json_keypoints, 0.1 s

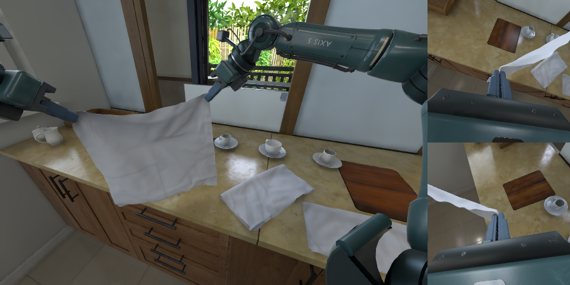R 562 -234 397, 54 40 -74, 59 -81 -1, 2. L 550 109 396, 54 -43 -73, -62 -79 1, 2. Head -25 31. Camera 111 -38 532, 78 -36 -52, -42 -91 0
{"right": {"points": [496.2, -282.3, 485.5, 555.2, -225.4, 397.1, 567.9, -242.9, 397.0]}, "left": {"points": [485.4, 159.9, 483.3, 543.3, 100.0, 396.3, 556.7, 117.0, 396.2]}, "head": [-0.436, 0.542]}

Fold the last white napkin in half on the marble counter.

{"right": {"points": [488.7, -251.2, 484.8, 547.0, -192.8, 397.1, 559.2, -208.6, 396.9]}, "left": {"points": [474.9, 192.5, 484.0, 532.2, 134.5, 395.4, 544.6, 150.4, 395.4]}}
